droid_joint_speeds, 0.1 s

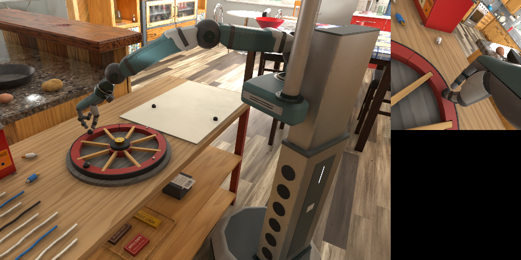R joints -59 75 45 22 2, 451 673 71, -1 1 -100, 54 84 1, 1, tips 15 35 124, 16 60 125, 6 43 74. Torso joints 715. Base. Camera -560 927 617, 69 -53 -49, -58 -81 5

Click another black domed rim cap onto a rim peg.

[0.00, 0.05, -0.04, -0.01, 0.00, 1.00, 0.001, 0.011, 0.000, 0.005, -0.016, 0.001, 0.000, 0.000, 0.000, -0.001, 0.000, 0.000, 0.00]
